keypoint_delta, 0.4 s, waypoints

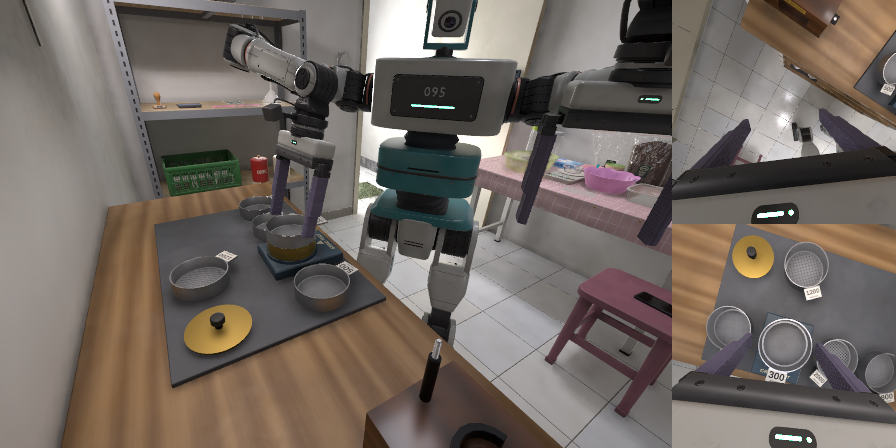R -85 276 551, -20 97 -16, -62 0 79, 116. L 327 173 353, 0 100 0, -93 0 37, 128. Base. Camera 384, 1 46 89, 100 -2 0

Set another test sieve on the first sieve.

R528451447536500514488500465 L500500500 B500500500
